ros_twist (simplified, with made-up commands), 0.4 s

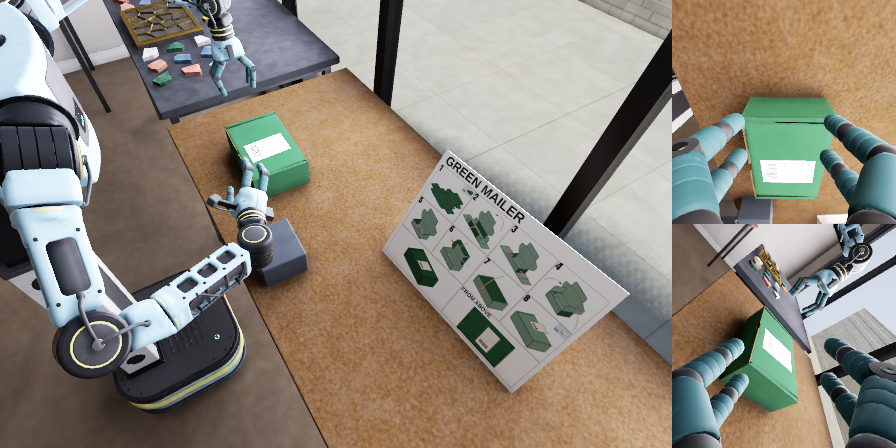R 373 -155 960, 26 95 -15, 57 -3 82, 70, tips 18 -43 131, 19 43 132, -19 43 131, -19 -43 131. L 497 210 960, -1 -17 -98, 100 -5 0, 69, tips 19 43 131, 19 -42 131, -19 -43 131, -19 43 131. Base. Camera 232 -824 1629, 30 53 -79, 86 -50 -1

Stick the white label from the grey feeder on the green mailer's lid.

finished: true
